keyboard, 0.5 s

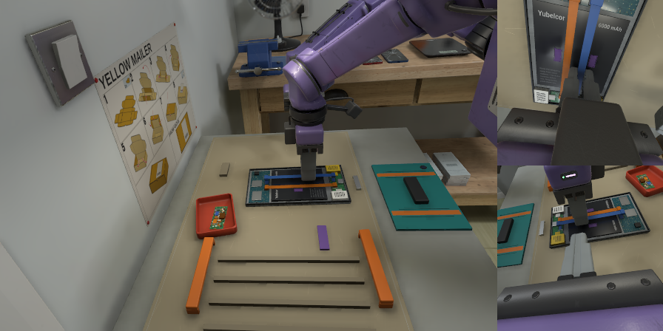R 96 359 678, -7 45 -89, -100 0 8, 0. L 85 407 575, 0 100 0, 7 0 100, 9. Base. Camera 449, -6 55 83, 99 10 0

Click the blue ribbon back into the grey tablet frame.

L> f7 x4
